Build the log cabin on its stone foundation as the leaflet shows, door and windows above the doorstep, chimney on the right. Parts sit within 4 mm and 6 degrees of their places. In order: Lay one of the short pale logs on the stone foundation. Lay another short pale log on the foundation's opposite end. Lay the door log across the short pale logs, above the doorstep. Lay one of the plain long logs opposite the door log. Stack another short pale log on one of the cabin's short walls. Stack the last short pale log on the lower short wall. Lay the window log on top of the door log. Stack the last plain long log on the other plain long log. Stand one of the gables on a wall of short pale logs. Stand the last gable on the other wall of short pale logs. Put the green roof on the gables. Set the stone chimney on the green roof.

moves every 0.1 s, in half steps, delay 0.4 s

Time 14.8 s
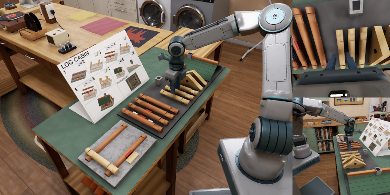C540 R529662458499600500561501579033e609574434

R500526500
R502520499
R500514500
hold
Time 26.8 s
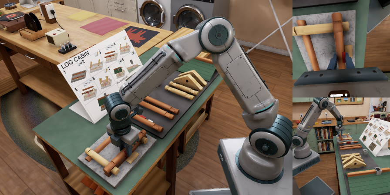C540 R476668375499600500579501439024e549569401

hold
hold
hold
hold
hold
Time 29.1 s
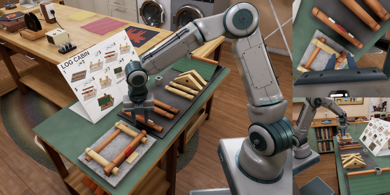C540 R490657403498600500600502509034e571564415

R526506547500460500500
R526504547500460500500
R527504549500460500500
R525504550502460499500
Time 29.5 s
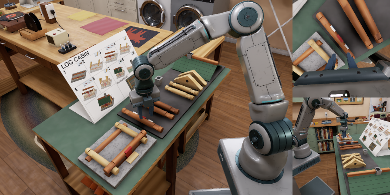C540 R496657413498600500593501538034e577566422

R527508554500460500500
R529510557500464500500
R526516547500478500500
R517520532
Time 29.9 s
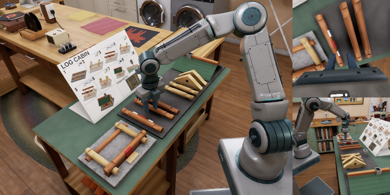C540 R501658423499600500579501562034e584569428

R508516514502498499500
hold
hold
hold
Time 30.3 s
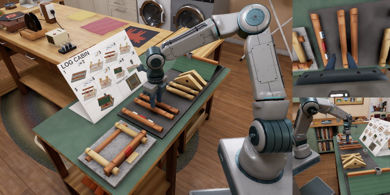C540 R506660434498600500562501579034e590573434

hold
R500518500
R497534499
R497542499
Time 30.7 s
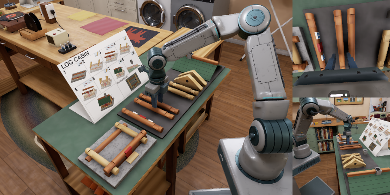C540 R507662435499600501561500579034e591574435

R499536498
R502530499
R500524500
R500518500
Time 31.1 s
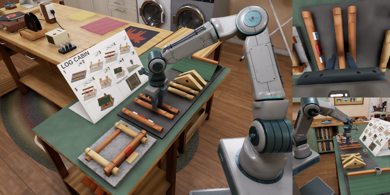C540 R507667435499600501561500579034e590575436

R502514499
hold
hold
hold
